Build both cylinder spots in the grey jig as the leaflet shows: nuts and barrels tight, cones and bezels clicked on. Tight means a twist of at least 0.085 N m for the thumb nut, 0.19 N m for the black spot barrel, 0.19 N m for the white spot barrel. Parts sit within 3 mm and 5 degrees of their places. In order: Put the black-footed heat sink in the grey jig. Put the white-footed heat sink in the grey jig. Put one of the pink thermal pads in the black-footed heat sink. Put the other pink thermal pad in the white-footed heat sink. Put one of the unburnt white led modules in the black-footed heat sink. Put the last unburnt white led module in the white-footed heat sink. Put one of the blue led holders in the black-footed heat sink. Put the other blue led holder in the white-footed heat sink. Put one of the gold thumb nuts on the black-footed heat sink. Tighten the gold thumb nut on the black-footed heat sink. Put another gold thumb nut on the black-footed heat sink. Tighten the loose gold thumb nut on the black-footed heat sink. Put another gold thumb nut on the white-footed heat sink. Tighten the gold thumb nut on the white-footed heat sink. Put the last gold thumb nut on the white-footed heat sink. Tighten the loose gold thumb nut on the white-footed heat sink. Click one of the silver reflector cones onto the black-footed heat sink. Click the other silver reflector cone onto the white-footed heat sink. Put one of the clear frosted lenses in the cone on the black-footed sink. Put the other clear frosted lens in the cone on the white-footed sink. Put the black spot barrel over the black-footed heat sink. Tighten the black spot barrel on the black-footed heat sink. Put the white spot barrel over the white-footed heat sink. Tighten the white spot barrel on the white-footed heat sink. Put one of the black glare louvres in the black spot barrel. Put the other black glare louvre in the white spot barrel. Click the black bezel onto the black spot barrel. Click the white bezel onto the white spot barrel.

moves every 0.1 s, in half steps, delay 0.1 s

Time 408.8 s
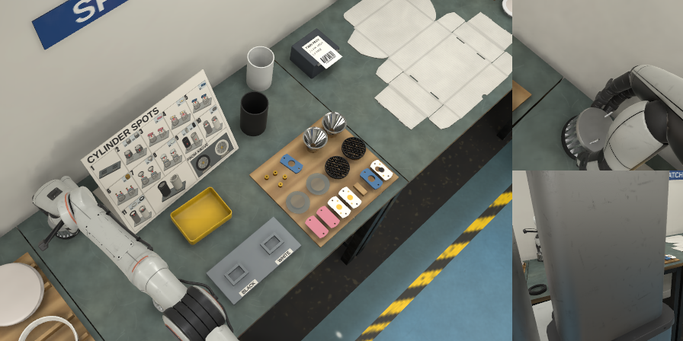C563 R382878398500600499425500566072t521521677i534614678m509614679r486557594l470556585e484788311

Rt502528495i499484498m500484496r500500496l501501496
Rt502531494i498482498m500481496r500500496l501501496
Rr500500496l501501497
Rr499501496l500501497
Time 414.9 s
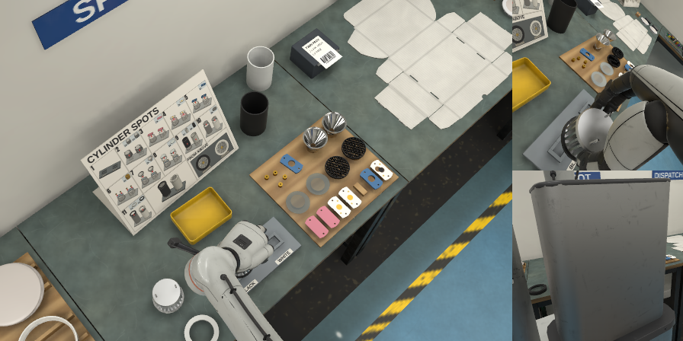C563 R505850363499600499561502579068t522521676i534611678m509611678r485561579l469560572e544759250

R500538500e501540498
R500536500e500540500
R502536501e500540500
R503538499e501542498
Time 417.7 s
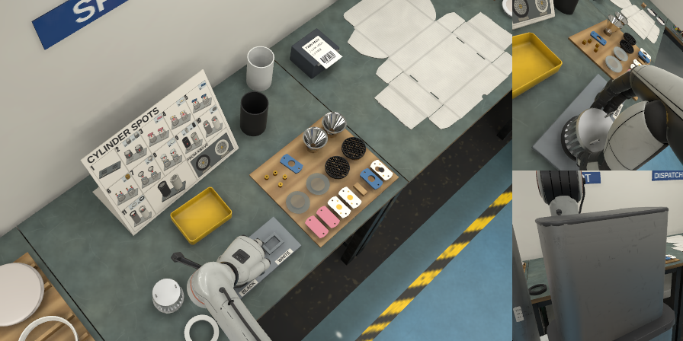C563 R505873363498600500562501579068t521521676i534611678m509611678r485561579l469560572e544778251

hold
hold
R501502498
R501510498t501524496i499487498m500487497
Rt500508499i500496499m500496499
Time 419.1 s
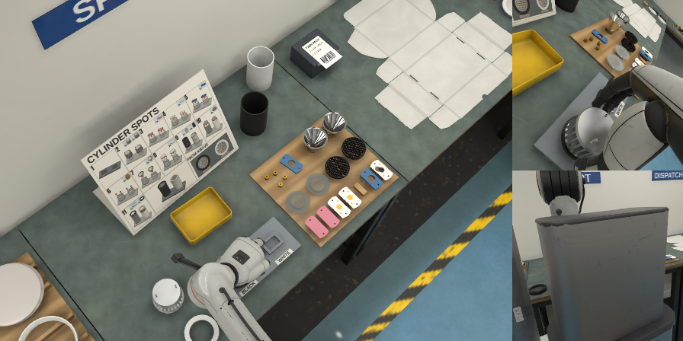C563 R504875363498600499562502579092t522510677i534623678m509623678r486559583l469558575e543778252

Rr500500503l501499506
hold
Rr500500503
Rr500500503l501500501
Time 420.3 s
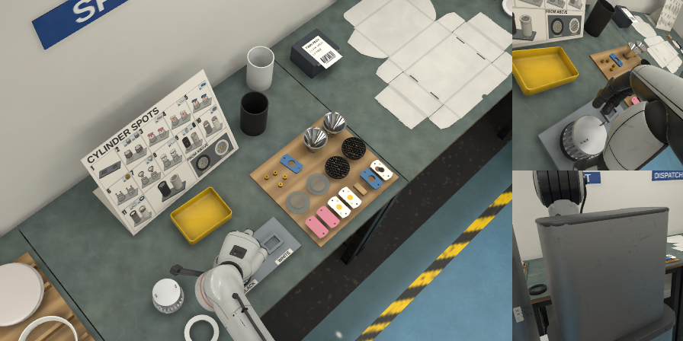C563 R501863361499600499535501594093t522509677i534623678m509623678r486557594l470556584e548779243

R458468485500464500500
R453476483500464500500
R451484482499464502500
R449490483501464503500
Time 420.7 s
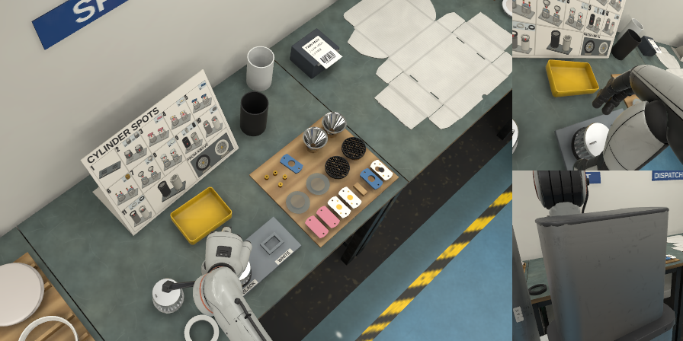C563 R491857358500600499507501600093t522509677i534623678m509623678r486557594l470556584e551780240

R449494483501464503500
R449498481499464502500
R449502481499464502500
R449504483499464502500
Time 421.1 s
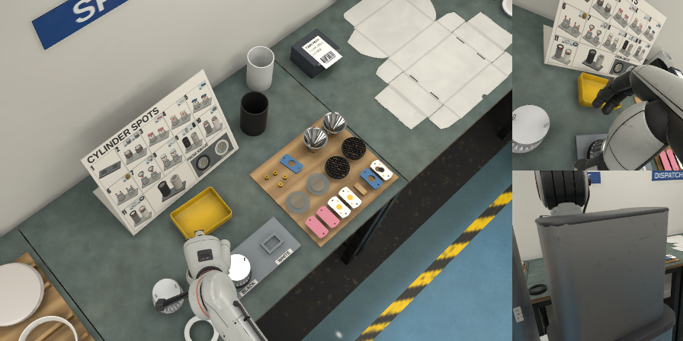C563 R480856354501600500479501598093t522509677i534623678m509623678r486557594l470556584e552780240

R449506483498464504500
R449510483500464504500
R449512481501464503500
R451514482499466502500
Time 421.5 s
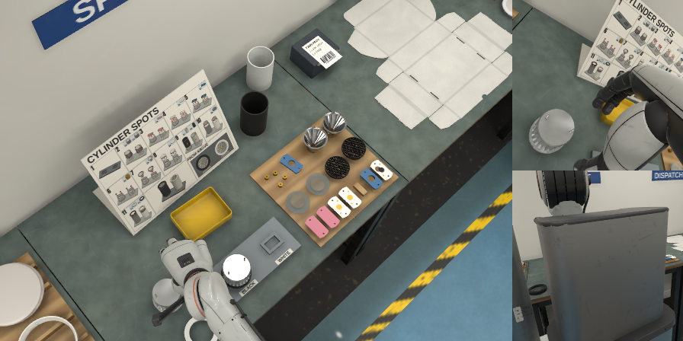C563 R468857350501600500452500588093t522509677i534623678m509623678r486557594l470556584e551780242

R455512483498468504500
R466512488498474504500
R477510492498482504500
R489506495
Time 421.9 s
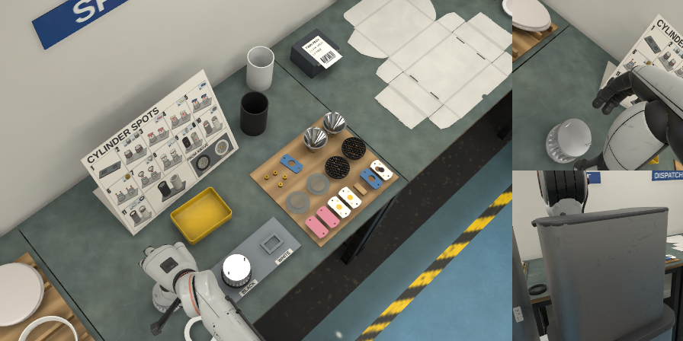C563 R459860347501600500434500575093t522509677i534623678m509623678r486557594l470556584e549779246

R496502498499498502500
hold
hold
R503510499
R501522498
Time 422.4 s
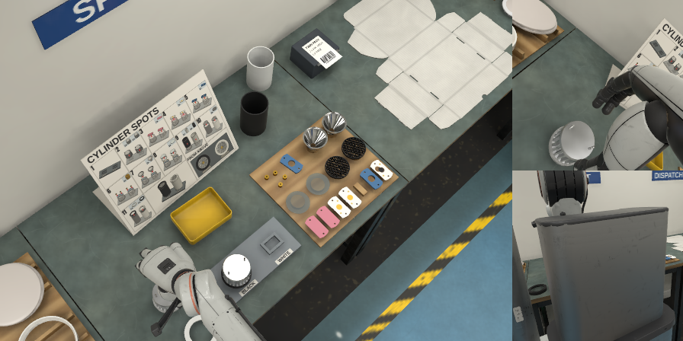C563 R458860346500600500432500573093t522509677i534623678m509623678r486557594l470556584e548779246

R501538498
R501546498
R501546498
R501544498
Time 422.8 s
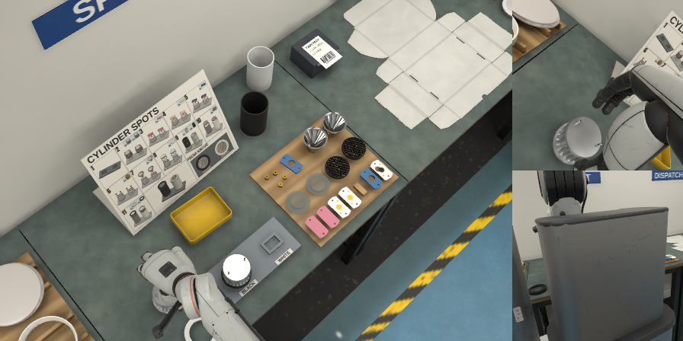C563 R458868346500600500432500573093t522509677i534623678m509623678r486557594l470556584e547779247

R503538499
R502530501
R500520500
R500514500
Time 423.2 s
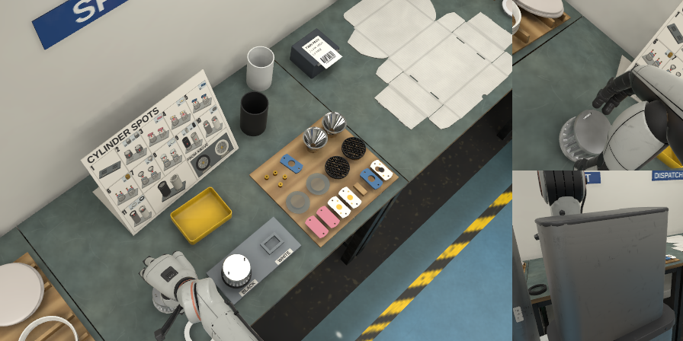C563 R458876346500600499432500573093t522509677i534623678m509623678r486557594l470556584e546778250

hold
R503502499
hold
Rt500506500i500495500m500494500
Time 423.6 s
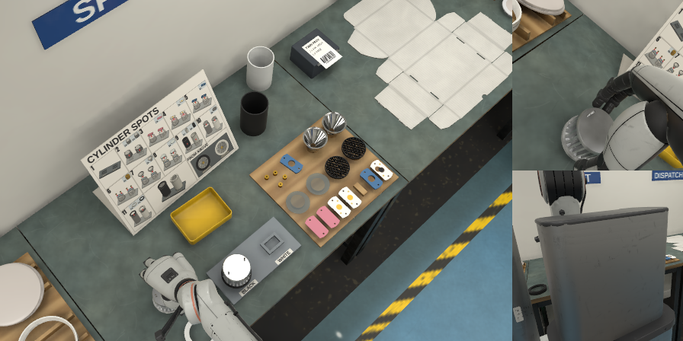C563 R458878346500600500432500573093t522509677i534623678m509623678r486557594l470556584e545778250

Rt500512500i500489500m500489500
Rt499512500i500488500m500488500
Rt499511500i500488500m500488500
Rt499500500i500500499m500499499
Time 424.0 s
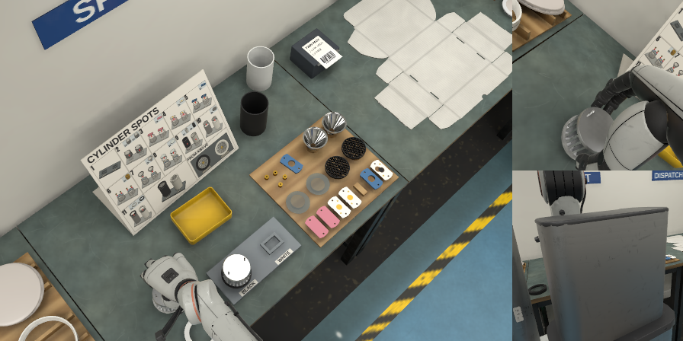C563 R458878346500600500432500573073t522519677i534614678m509614678r486557594l470556584e545778250

Rt501512499i499496499m500495498r500500497l500500498
Rt502525496i499491499m500490497r500500496l501500496
Rt502530495i499487499m500486497r500500496
Rt502528495r500500496l501501496
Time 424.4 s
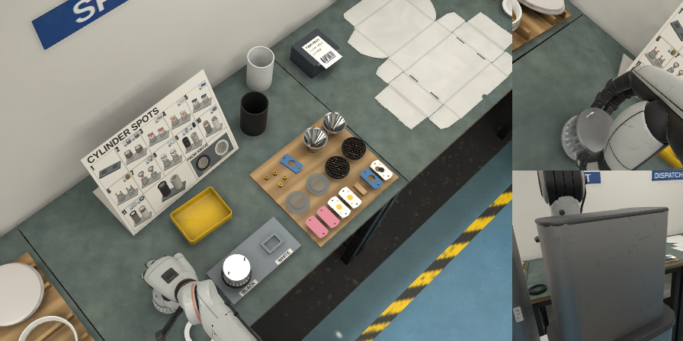C563 R458878346500600500432500573070t521521677i534612678m509613678r486557591l470556582e545778250

Rt502531494i498482498m500482496r500500496l501501496
Rr500501496
R500498500r500501496l500501497
hold
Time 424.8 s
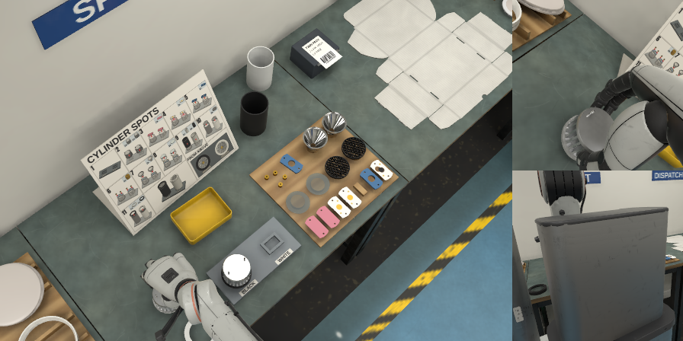C563 R458878346500600500432500573069t522522676i534611678m509612678r486557586l470557577e545778250

R500492500i499484498r500501496l500501497
R500480500
R502460501r499501497l500501498
R504440502500498500500
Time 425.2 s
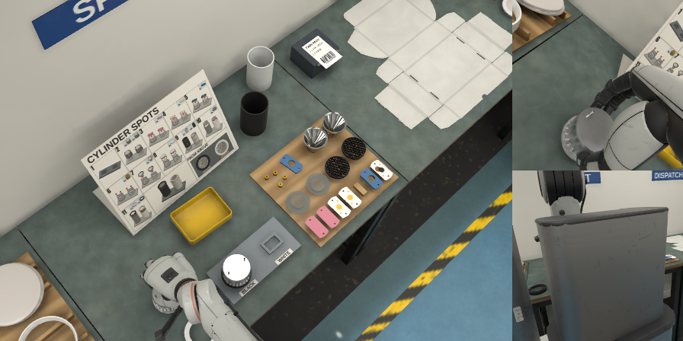C563 R458877346500600500432500573069t521522677i534611678m509612678r486558582l470558574e546778250

R512422508m499483496r499502498l500501499
R528414515500496500500
R548414525500492500500
R564426534498492499500
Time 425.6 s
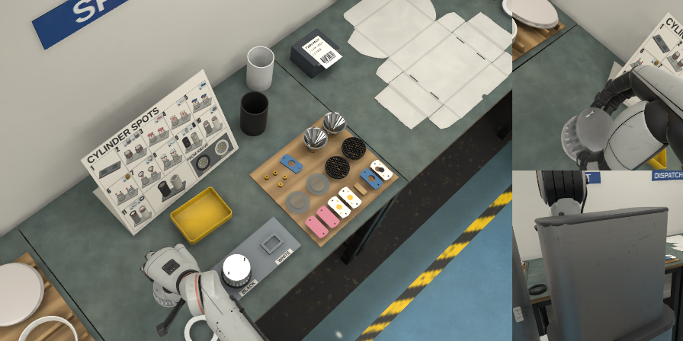C563 R461862348500600500431500572069t521522677i534611678m509612678r485560580l469559572e548779245

R575440542498494499500
R584452546498494499500
R588462548498492499500
R591472551499492497500
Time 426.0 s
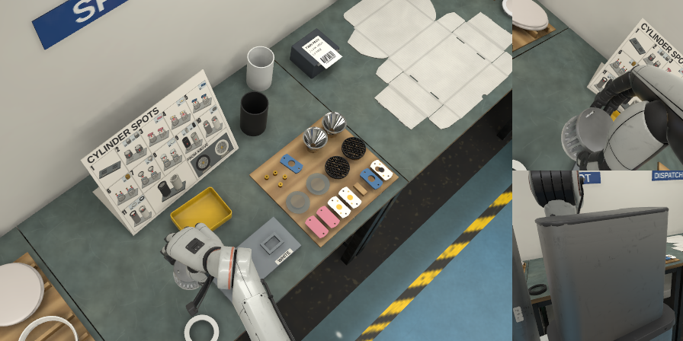C563 R477849356499600500427500568069t521522677i534611678m509612678r485560580l469559572e546779243

R593482552499494497500
R595492553499494497500
R595500551499494497500
R594508550499494497500
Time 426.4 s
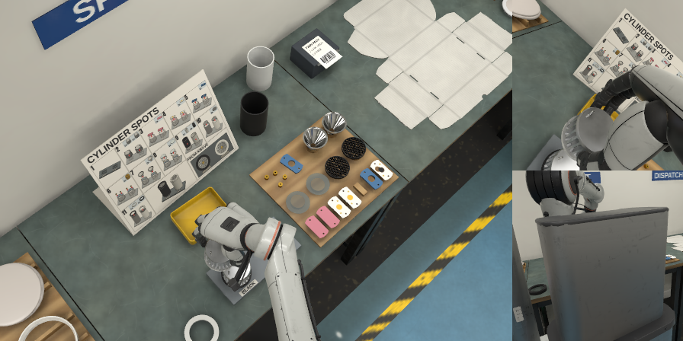C563 R496844367499600500423500563069t521522677i534611678m509612678r485560580l469559572e541778248

R590518549501494498500t503532494i498484497r500501499
R590528549501494498500
R581540544499494497500
R569552537498494499500
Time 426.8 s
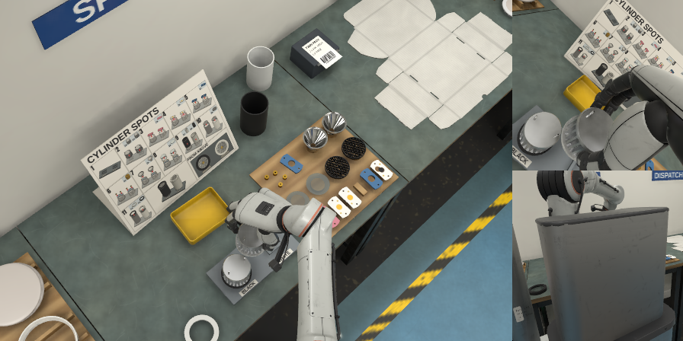C563 R516848378499600500419499559069t521522677i534611678m508612678r486561579l469559572e540778260

R554560527499494497500
R534558516501496498500
R518548508501498498500
R507534503501498498500
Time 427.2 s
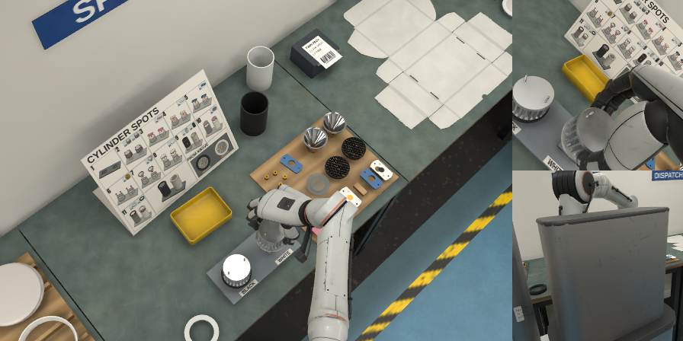C563 R528861385499600499417500556069t522521677i534611678m508612678r486561579l469559572e542779271

R502518501
R501506498
hold
R499496497
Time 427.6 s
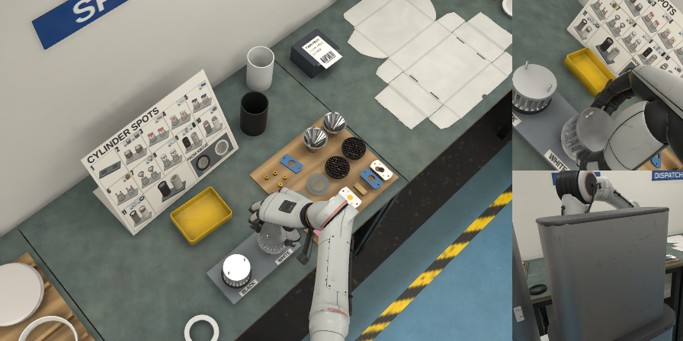C563 R529867385500600499416500555069t522521677i534611678m508612678r486561579l469559572e543779273

hold
hold
hold
R499496497
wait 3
R497506505492500498500
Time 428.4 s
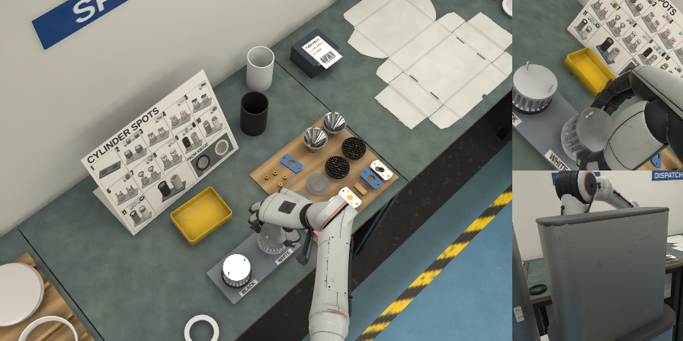C563 R529867385500600499416500555069t522521677i534611678m508612678r486561579l469559572e543779273

R496514514482500496500
R497520516480500495500
R499520511482500496500
R500516504490500498500
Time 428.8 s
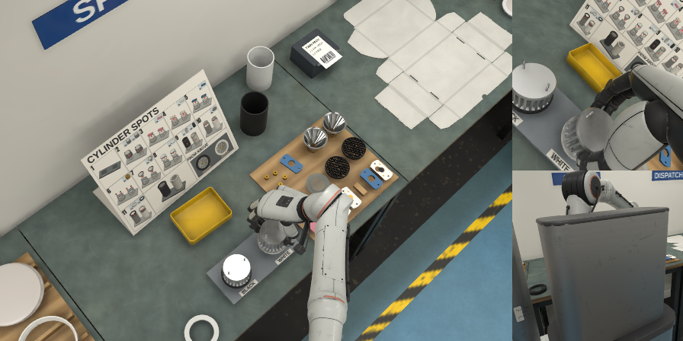C563 R529870387502599489416508554069t522522677i534611678m508612678r486561579l469559572e543781281

R500510500
R498502499
R499498502
R500498504500500500500
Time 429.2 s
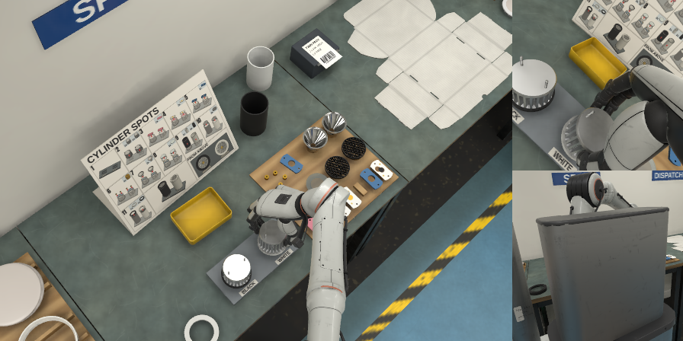C563 R529873388503599484417512554069t522521677i534611678m508612678r486561579l469559572e544782285

hold
R500498496508500502500
R501496487518500504500
R504496482522500504500
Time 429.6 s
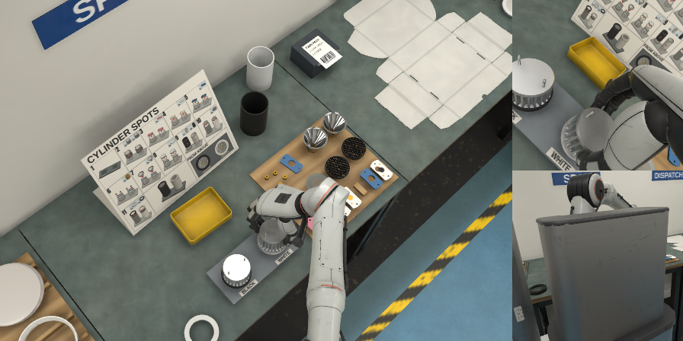C563 R529873388503599486417510554069t522521677i534611678m508611678r486561579l469559572e544782284

R503498484521502503500
R501500487
hold
R499498497500498500500
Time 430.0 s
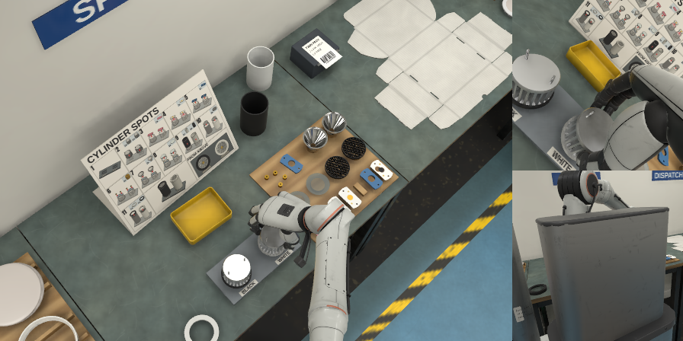C563 R529874386501600499417501556069t522521677i534611678m508611678r486561579l469559572e543780275

hold
hold
R501502498
R501508498t502525496i498488499m500488498
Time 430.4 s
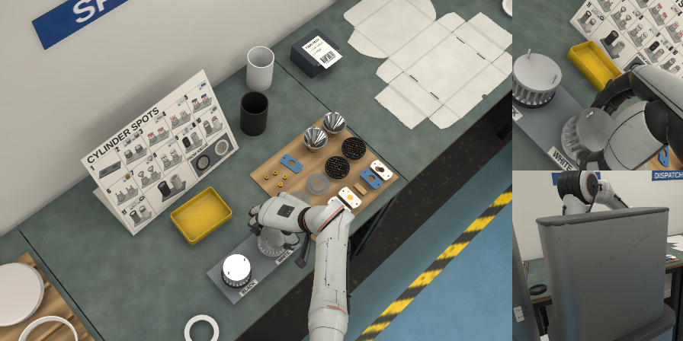C563 R529874386501600499416501555069t522521677i534611678m508611678r486561579l469559572e543780275

R501506498t501508499i499496499m500496499
Rt500499500i500501500m500501500
Rt500499500
Rt500498500i500501500m500501500
Rt500498500i500502500m500502500
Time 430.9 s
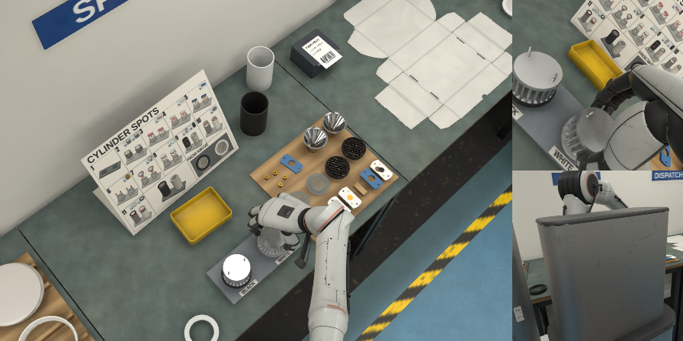C563 R529875386501600499416501555073t522519677i534614678m508614678r486561579l469559572e543780275

Rt500494500i500505500m500505500r500499502l500499502
Rt500490500i500510500m500511500l500500504
Rt500492500i500508500m500508500r500497508l501497507
Rt500496500i500504500m500503500r500498506l501499504
Rl501498506
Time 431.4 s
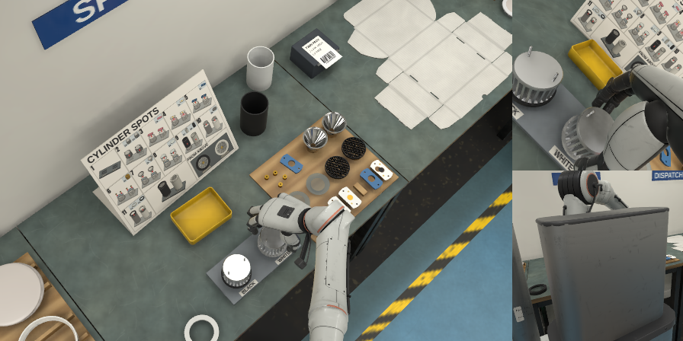C563 R530875386501600499416501555092t522510677i534623678m508624678r486559583l469558577e543780275

Rr500500503l501499505
Rr500500503l501498504
Rr500500503l501500502
Rr500500503l501500502
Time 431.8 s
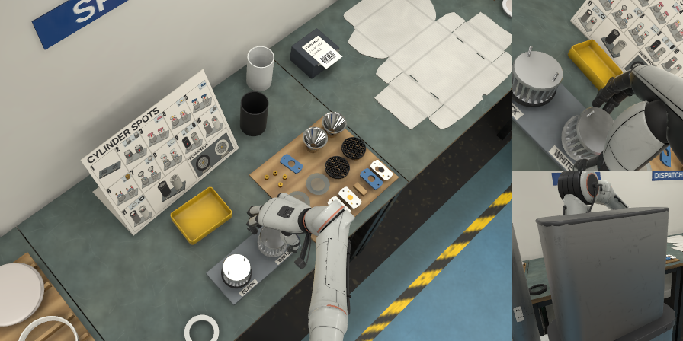C563 R530875386501600499416501555093t522509677i534623678m508623678r486558589l470556583e543780275

Rt500503500i500497500m501497500r500500504
R500486500500502500500t500505500i500494500m501495500
R500470500500504500500t500505500m500495500
R506452501500508500500t500505500i500495500m500495500
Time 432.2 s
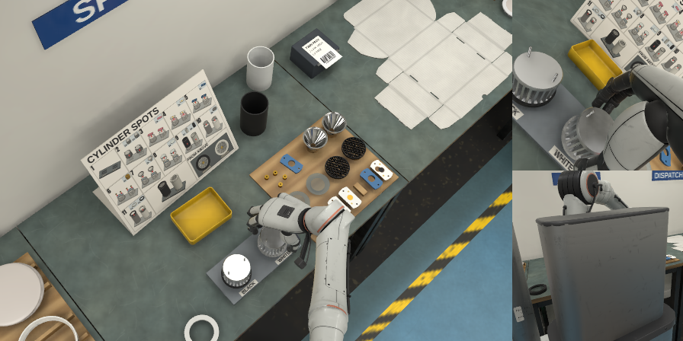C563 R530874386501600499417501555087t522512677i534620678m509620678r486557593l470556585e543780275

R518444504500510500500t500504500m500496500
R543452516502512501500m500498500l500500499
R568468525502512501500t500511499i499494500m500495499r500500497l500500497
R581500529499514502500t500502500i500499500m500498500r500499500l500500499
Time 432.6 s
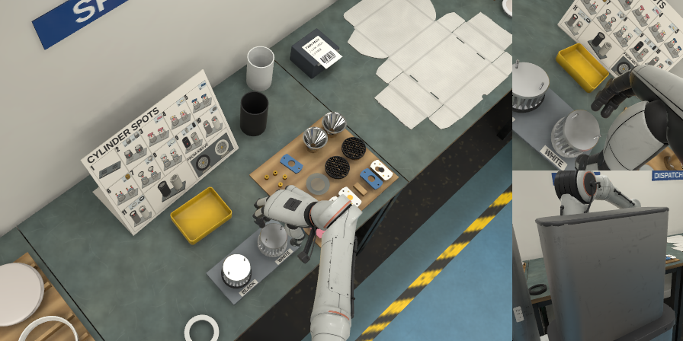C563 R534864387500600500421500561077t522517677i534615678m509615678r486557594l470556585e543779272

R583530530500514500500t500499500m500501500r500500501l500500501
R575546528500514500500
R566546524501512498500i500501500
R553544518501510498500t500499500
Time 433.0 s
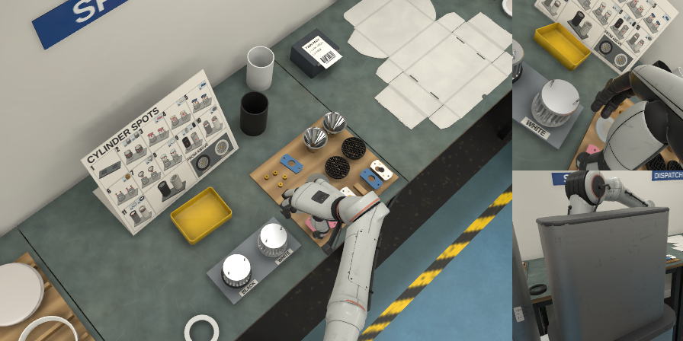C563 R552867394499600500428499569074t522519676i534614678m509615678r486557594l469556585e548781280

R540536514503508499500
R526526510503506499500
R517518506501504498500
R508508502
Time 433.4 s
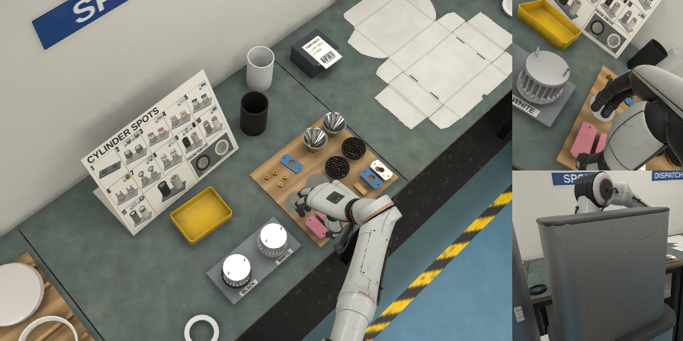C563 R561876398498600500432499574075t522519676i534614678m509615678r486557594l469556585e551783285

hold
hold
hold
R499508497503510499500
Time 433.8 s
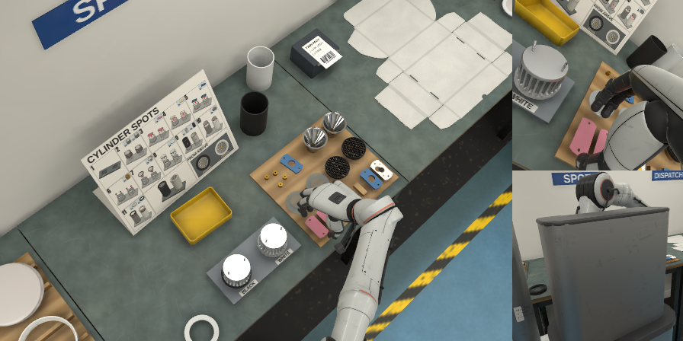C563 R562877398499600500433499574075t522519676i534614678m509615678r486557594l469556585e552783286

R501516498502518501500
R500524496502522501500
R500528496502522501500
R499524497503514499500
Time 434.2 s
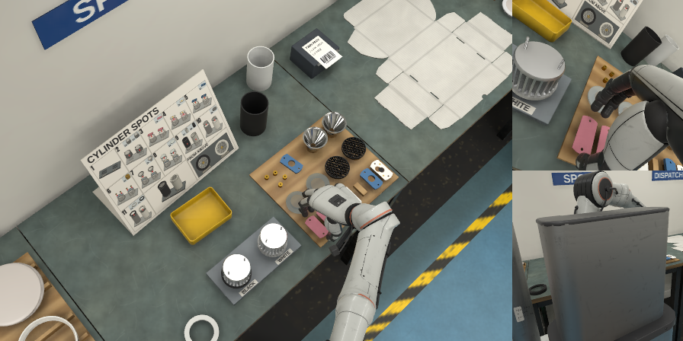C563 R563880398499600501441499581075t522519676i534614678m509615678r486557594l469556585e551782283

R498520499
R498518499
R498512499500500500500
hold
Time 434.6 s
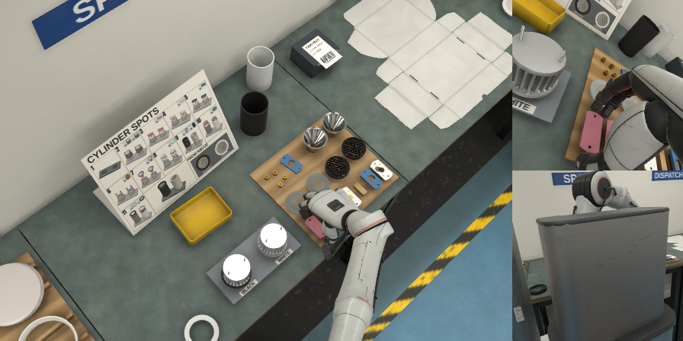C563 R563885398499600502447498585075t522519676i534614678m509615678r486557594l469556585e550782283

R499500497
Rt500503500i500497500m500497500
Rt500505500i500495500m500492500
Rt500505500i500495500m500495500
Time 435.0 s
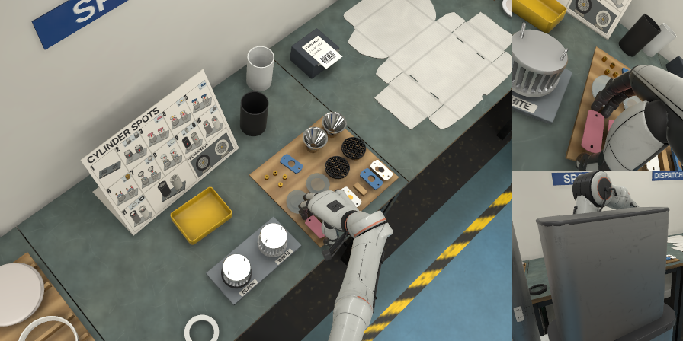C563 R562886398499600502447498585074t522519676i534614678m509614678r486557594l469556585e550782283

Rt500499500i500495500m500499500
Rt500501500i499500500m500499500
Rt500505500i500499500m500497500r500500498l501500499
Rt500510499i500498500m500496499r500500496l501500496
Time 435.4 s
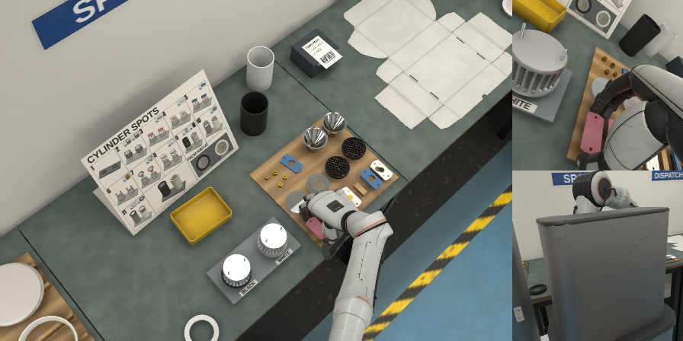C563 R562886398499600502447498585069t522520677i533610678m509610678r486557594l469556585e550782283

Rt500511499i500496500m500495499r500500496
Rr500500496l501501496
R500498500t501510499i499494499m500493499r500500496l501501496
R500486500r500500496
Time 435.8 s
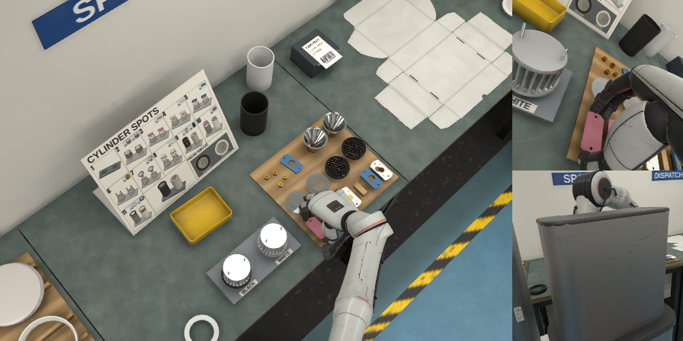C563 R563886398499600502447498585066t521522676i534610678m509610678r486557589l470556580e550782283

R498470499500498500500r500501496l500501497
R495452496500488500500m500494499r500501496l500501497
R494440495500478500500
R486436491500470500500t500511499i500496500r499501496l500501497
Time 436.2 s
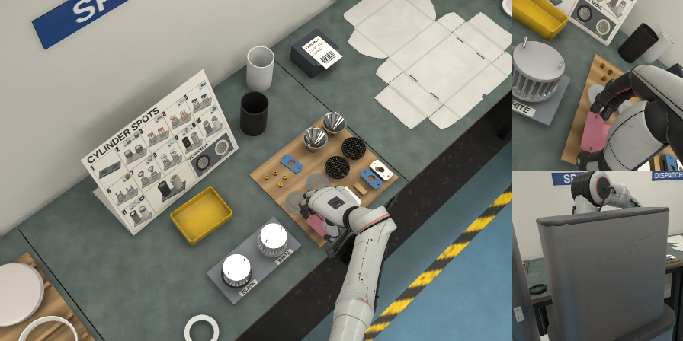C563 R562879398499600502442498581066t522522677i533609678m509609678r486558584l470558576e550782282

R477438487499464502500
R467444480497462501500
R461450475497462501500r500502499l500501499
R454454472497462501500
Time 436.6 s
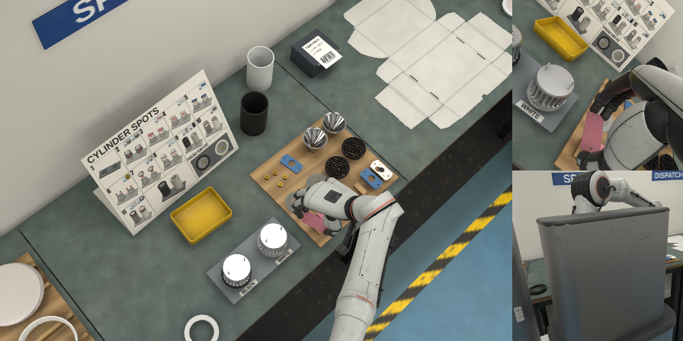C563 R557866394499600502422498563066t522522677i534609678m509609678r486559580l469559573e550782282

R450460470497462501500
R446466468497462501500r499502499
R445472468496462503500
R443476467496464503500
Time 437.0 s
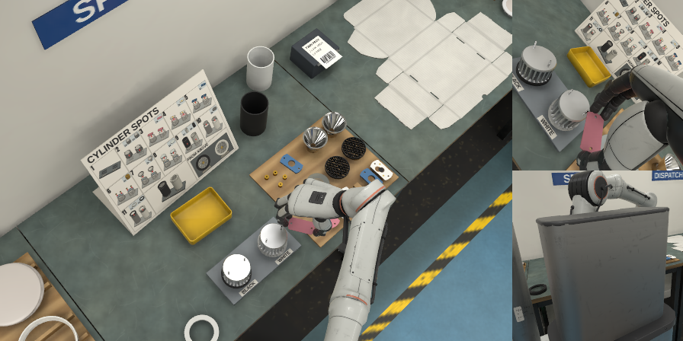C563 R546858388499600502408498538066t522522677i534609678m509609678r486561579l469560572e548781281

R441480466497462501500
R442482464497462501500
R442484464497462501500
R440488463496462503500
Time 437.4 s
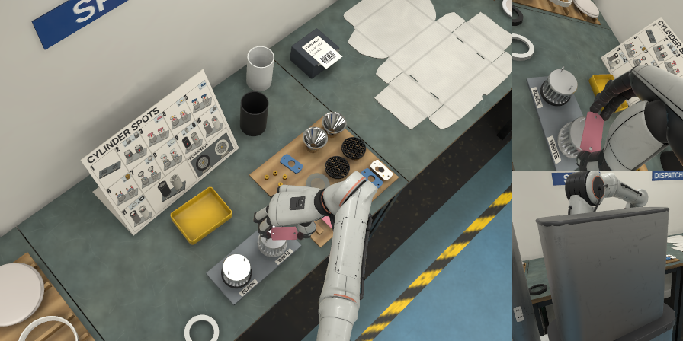C563 R533853380499600502401499511066t522522677i534609678m509609678r485561579l469560572e546781281

R439490465496462503500
R439494465497464501500
R440496463497464501500
R440498463496462500500
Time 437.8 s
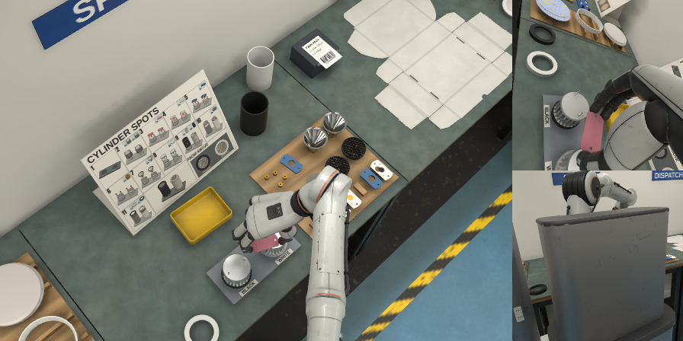C563 R520852373498600501402499483066t522522677i534609678m509609678r485561579l469560572e543781281

R440502463496462500500
R443506467497464501500
R450510470497468501500
R464514477497476501500
